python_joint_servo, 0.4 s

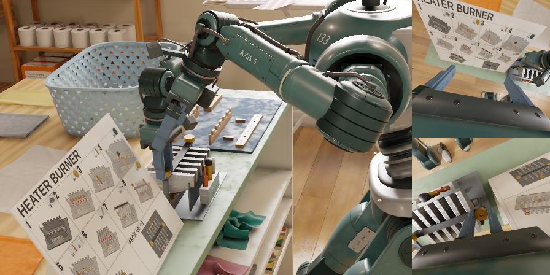R joints 86 -6 -92 65 88 -87 -95, 469 104 112, 0 1 -100, 24 97 1, 27. L joints 1 101 25 129 97 -81 40, 386 336 313, 47 -3 -88, -7 -100 -1, 110. Torso joints 381. Base. Camera 88 1441 792, 19 -90 -40, -98 -18 -5
right.servo_j([1.508, -0.107, -1.602, 1.139, 1.531, -1.512, -1.657])
right.gripper.move(0.027)
left.servo_j([0.012, 1.763, 0.442, 2.251, 1.697, -1.413, 0.690])
left.gripper.move(0.110)
torso.move(0.381)
base.move(0.000, 0.000, 0.000)

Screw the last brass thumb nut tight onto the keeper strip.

right.servo_j([1.510, -0.106, -1.610, 1.136, 1.542, -1.508, -0.740])
right.gripper.move(0.000)
left.servo_j([0.010, 1.760, 0.440, 2.254, 1.692, -1.412, 0.692])
torso.move(0.382)
